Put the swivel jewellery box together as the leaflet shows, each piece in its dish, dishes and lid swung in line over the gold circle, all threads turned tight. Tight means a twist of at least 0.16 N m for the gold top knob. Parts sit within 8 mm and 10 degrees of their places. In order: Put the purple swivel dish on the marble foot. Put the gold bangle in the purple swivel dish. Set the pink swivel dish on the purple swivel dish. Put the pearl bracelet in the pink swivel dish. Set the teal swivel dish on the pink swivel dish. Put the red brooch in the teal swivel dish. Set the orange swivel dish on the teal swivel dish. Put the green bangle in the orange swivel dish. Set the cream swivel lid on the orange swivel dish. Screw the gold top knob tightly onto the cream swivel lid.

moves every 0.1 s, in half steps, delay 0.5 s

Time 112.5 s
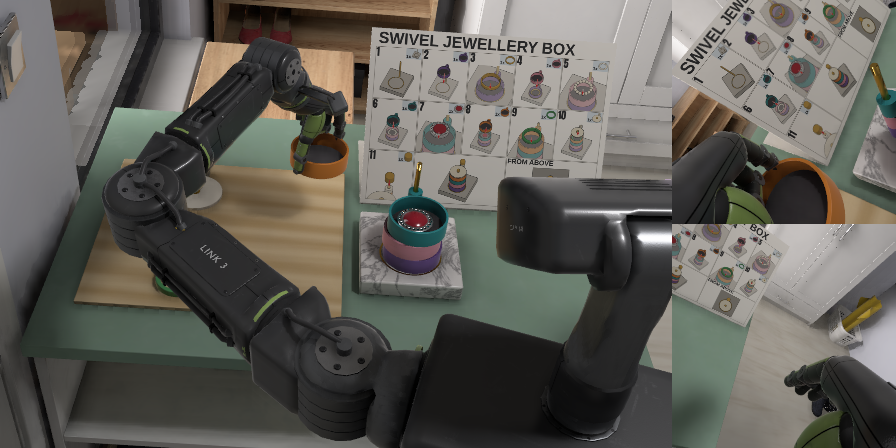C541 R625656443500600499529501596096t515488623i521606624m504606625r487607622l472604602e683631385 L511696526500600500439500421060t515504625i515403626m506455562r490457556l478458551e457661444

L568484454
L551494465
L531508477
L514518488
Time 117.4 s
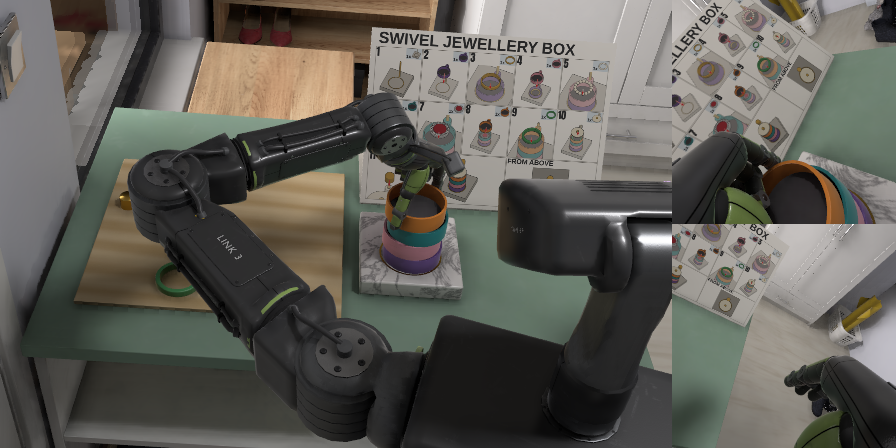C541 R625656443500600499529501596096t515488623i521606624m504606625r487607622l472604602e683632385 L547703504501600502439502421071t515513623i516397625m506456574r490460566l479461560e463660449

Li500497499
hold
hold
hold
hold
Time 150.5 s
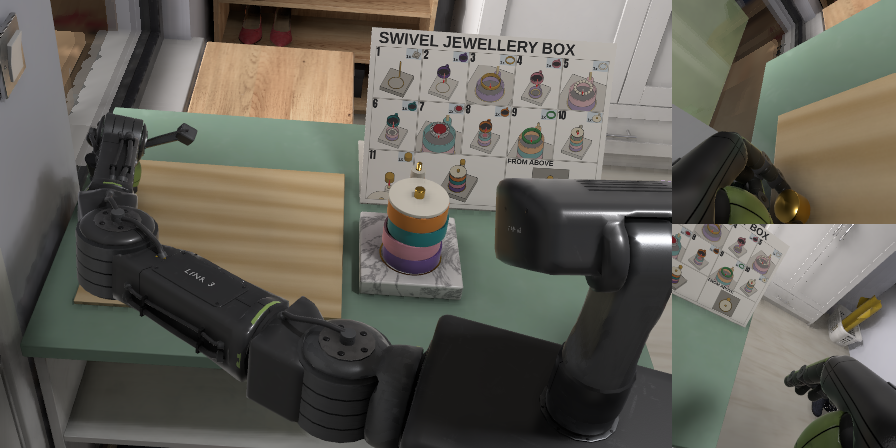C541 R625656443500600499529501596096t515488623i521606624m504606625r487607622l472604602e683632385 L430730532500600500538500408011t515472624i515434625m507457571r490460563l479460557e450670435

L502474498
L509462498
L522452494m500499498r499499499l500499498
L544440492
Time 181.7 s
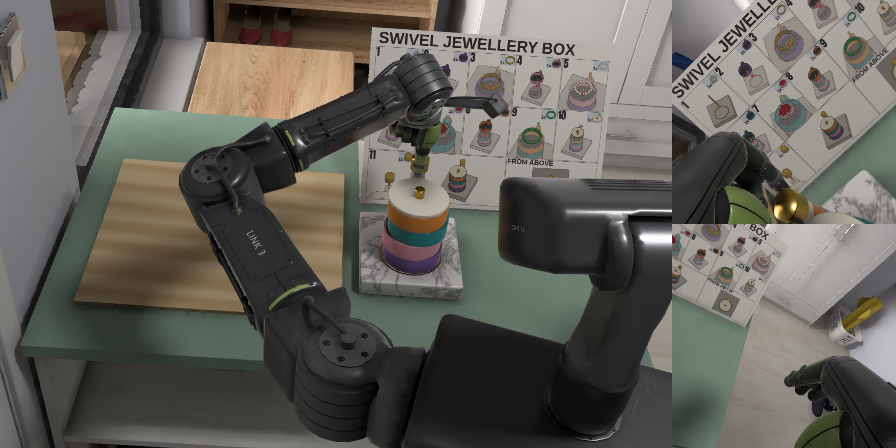C541 R625656442500600499529501596096t515488623i521606624m504606625r487607622l472604602e683632385 L547693518499600500473499404010t516470624i515433625m507457567r490460560l479461554e476665458

L501500494498598500500t501495499i501507499m500499500r500499499
L501498494500588500500t501500500i500501500m500501501r501500500l500501501
L499498494500552500500t501501500i500499500
L499498494500488502500r500501501
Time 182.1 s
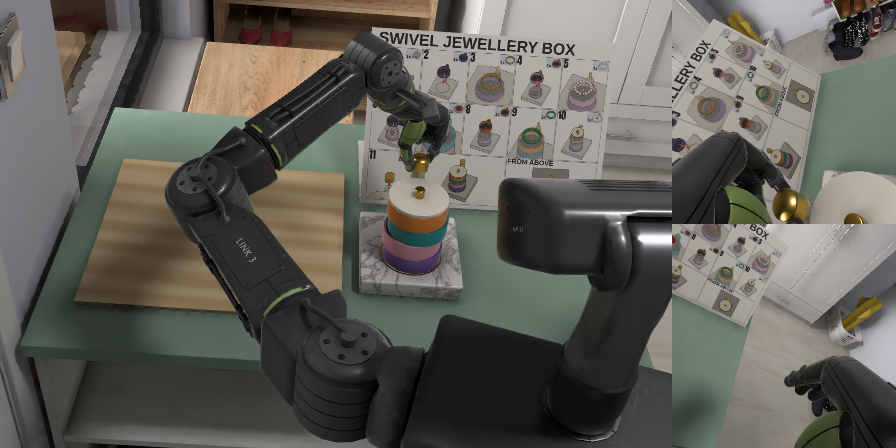C541 R625656443500600499529501596096t515488623i521606624m504606625r487607622l472604602e683631385 L547693518500600500415500448009t515470623i515433625m507457565r490459557l479460552e474668457

L499498496502434502500e435508477
L496498497502408500500
L498498500500400498500
L500498500500400498500
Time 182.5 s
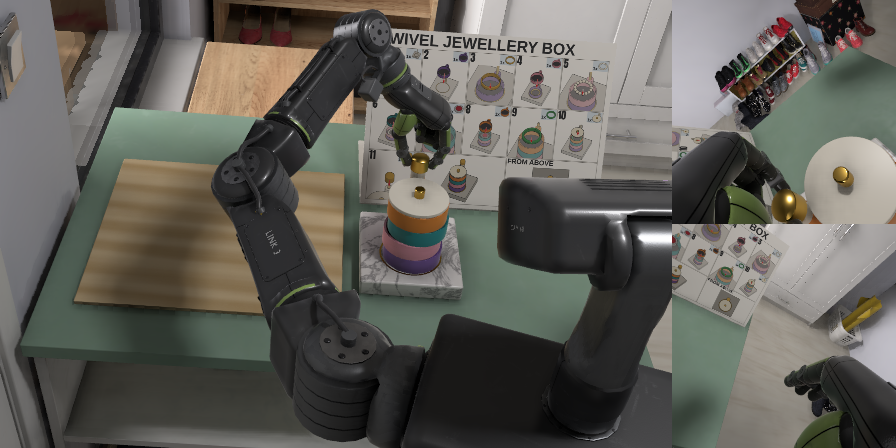C541 R625656443500600499529501596096t515488623i521606624m504606625r487607622l472604602e683631385 L547693518501600500402501517011t514471624i515433625m507456564r490458557l478459552e489667464

L500498500500402500500
L500496500500404500500i500503500
L500496498502402498500
L503496496502398498500
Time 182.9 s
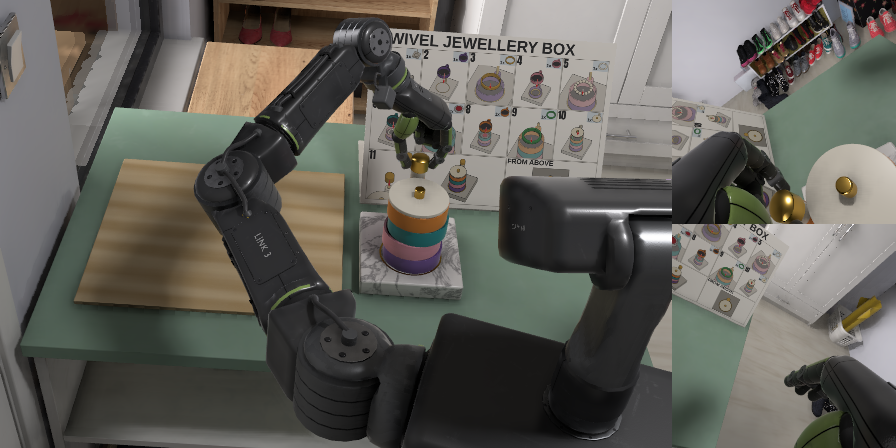C541 R625656442500600500529500596096t515488623i521606624m504606625r487607622l472604602e683631385 L547693517499600500402499482012t515471623i515431625m507457564r490459558l478460553e480668460

L502496498500394500500i501503499
L502496498500402500500i501503499
L502498498500416500500e562484526
L501498496500448500500
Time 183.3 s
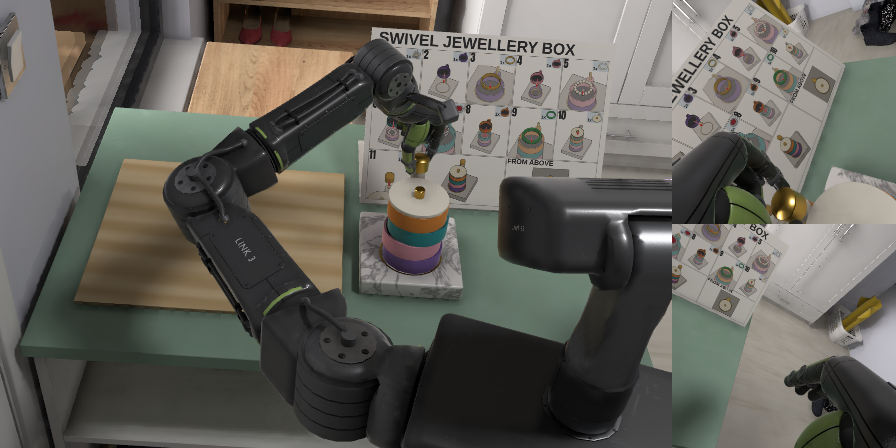C541 R625656443500600499529501596096t515488623i521606624m504606625r487607622l472604602e683631385 L547693517499600499447499415012t515471623i515431625m507457564r490459558l478460553e474666457

L501496496500480500500
L498498498t501498500
hold
hold
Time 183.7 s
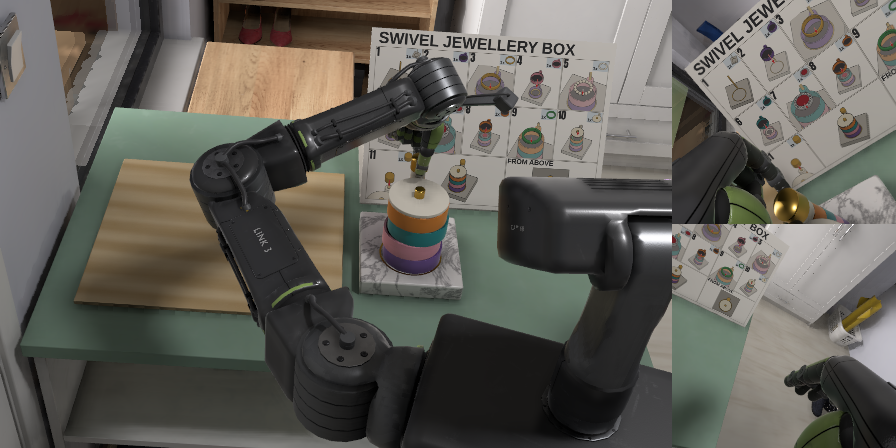C541 R625656443500600499529501596096t515488623i521606624m504606625r487607622l472604602e683631385 L547693518500600500512500401012t515472624i516432625m507457564r490459558l478460553e482664461

Lt501497499
L500498498
Li499502499
Lt500494499i500506499m499499509r500501508l501501507
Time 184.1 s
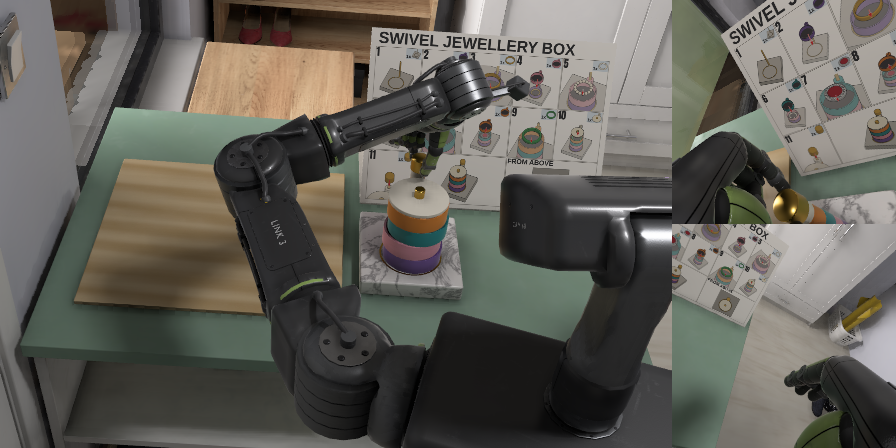C541 R625656443500600499529501596096t515488623i521606624m504606625r487607622l472604602e683631385 L547693518500600500535500406012t515472624i516432625m507457564r490459558l478460553e487663463

Lt501485496i502515496m500499507r500500505l501500504
Lt502484496i503516496m500499502r499499501l501499500
Lt501490498i502510498m500500497r500500497l501499497
L500498498500512500500m500500497r500500497
L500498498500542500500m500500497r500499497l500500498
L500498498500572502500m500500497r500499497l500500498
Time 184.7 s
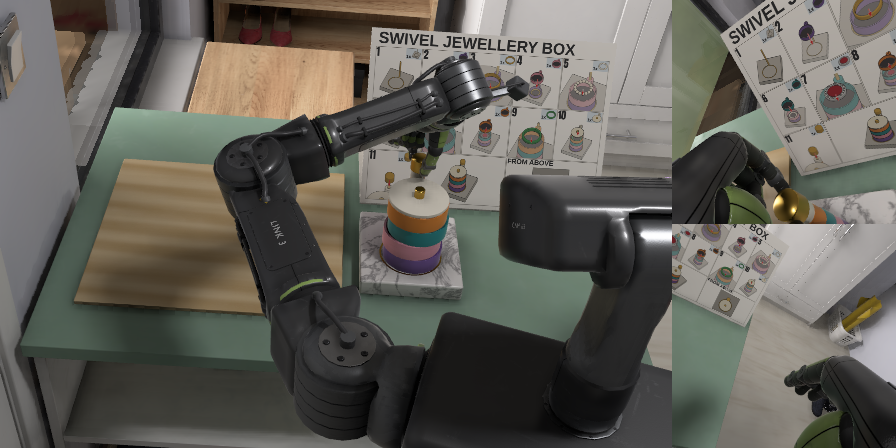C541 R625656443500600499529501596096t515488623i521606624m504606625r487607622l472604602e683631385 L547693517500600500535500406012t515472623i515432624m507457566r490459559l478461554e487663463

L500498498500594500500
L500500498500602500500i501511497m500499497r500499498l500499498
L501498496500602500500t501488496i501513496
L501498496500600500500t501485495i502517495
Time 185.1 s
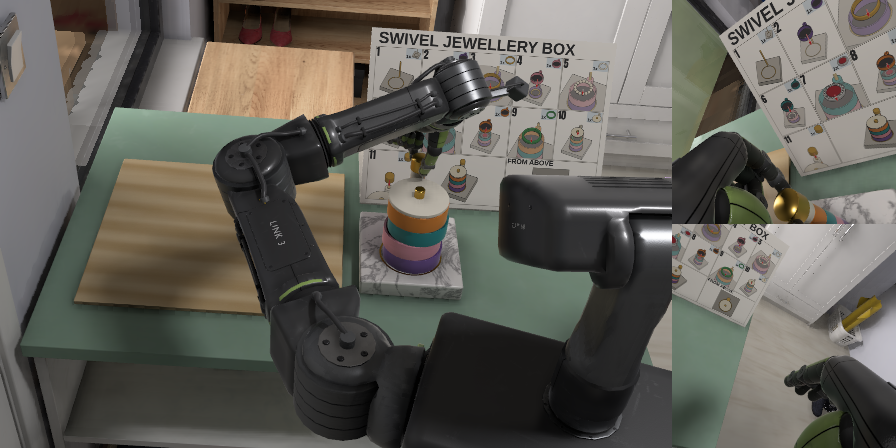C541 R625656442500600499529501596096t515488623i521606624m504606625r487607622l472604602e683631385 L547693517500600500532500405011t515471624i516433625m506457568r490459560l479460554e486663463

L501500496500598500500t501482494i503520494r499499499l500499499
L501498496500596500500t502479493i504524492e520506512
L501498496500598500500t502476491i505526490
L501498494500602502500t502477491
